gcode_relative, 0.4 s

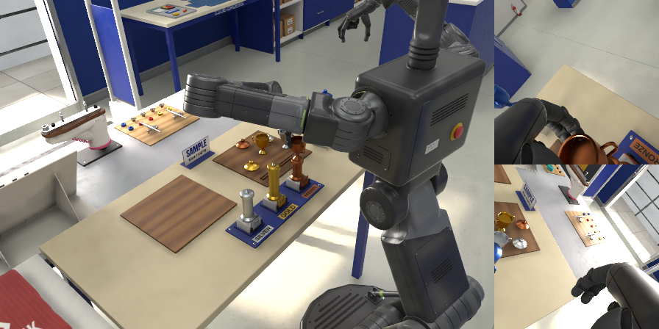R 520 -397 376, 1 0 -100, 71 71 0, 69, tips 15 5 124, 23 89 126, 7 88 126, -10 40 66, -21 39 60. L 337 62 189, 0 0 -100, 11 99 0, 46, tips 16 -15 124, 24 -76 125, 6 -76 125, -10 -41 57, -21 -41 52. Base. Camera -517 864 926, 67 -47 -58, -60 -80 -6

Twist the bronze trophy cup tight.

T1 G91 G1 X0.1 Y-0.2 Z-0.1 A0.0 B0.0 C0.0 S69.2
T2 G91 G1 X0.1 Y0.0 Z0.0 A-0.1 B0.2 C-41.1 S31.7
T2 M100 (thumb) -1.5 0.6 -1.0
